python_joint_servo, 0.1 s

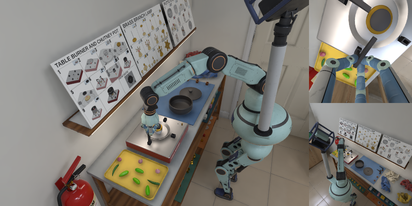R joints -47 48 62 -8 63 -130, 448 468 976, 5 1 -100, -100 0 -5, 2, tips 0 -14 146, 5 5 146, -6 4 145. Torso joints 292. Base. Camera 28 1108 1791, 40 -67 -62, -88 -46 -7
arm.servo_j([-0.813, 0.835, 1.084, -0.135, 1.102, -2.276])
arm.gripper.move(0.002)
arm.move_thumb(0.000, -0.014, 0.146)
arm.move_index(0.005, 0.005, 0.146)
arm.move_middle(-0.006, 0.004, 0.145)
torso.move(0.292)
base.move(0.000, 0.000, 0.000)

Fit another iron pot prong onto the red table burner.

arm.servo_j([-0.803, 0.850, 1.054, -0.111, 1.128, -2.297])
arm.gripper.move(0.016)
arm.move_thumb(0.000, 0.008, 0.134)
arm.move_index(-0.018, -0.011, 0.126)
arm.move_middle(0.017, -0.010, 0.126)
